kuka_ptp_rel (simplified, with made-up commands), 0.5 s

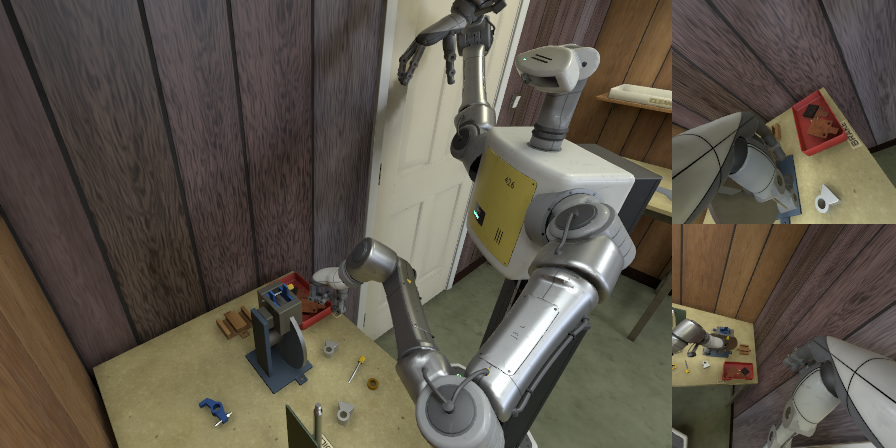R joints 28 131 36 117 -47 91 -129, 257 -220 653, 0 0 -100, 100 0 0, 104, tips 9 -10 133, 25 112 135, 7 113 135, -11 113 131. L joints 52 45 -72 131 28 -74 55, 522 39 151, 7 6 -100, -75 66 -1, 11, tips 16 -31 122, 18 -69 124, 7 -47 80, -11 -43 71. Torso joints 782. Base. Camera 590 696 817, -10 -84 -53, -99 10 3

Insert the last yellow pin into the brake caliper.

R: PTP_REL {A1 -0.14, A2 0.06, A3 -0.05, A4 0.00, A5 -0.04, A6 -0.14, A7 -0.06}
L: PTP_REL {A1 -13.86, A2 6.50, A3 0.35, A4 2.24, A5 -10.39, A6 3.95, A7 6.52}
L: GRIP(10.9)
